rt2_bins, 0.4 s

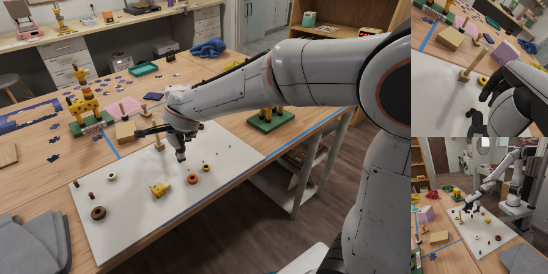R 614 95 52, 6 -1 -100, 96 -27 6, 10, tips 25 44 154, 25 90 156, 9 62 105, -14 57 94, -30 56 85. Base. Camera 36 286 586, 69 -36 -63, -50 -86 -7

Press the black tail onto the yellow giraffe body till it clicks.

0 129 127 101 129 130 128 235 128 128 128 128 128 128 128 128 128 128 128 128 128 128 128 128 128 128
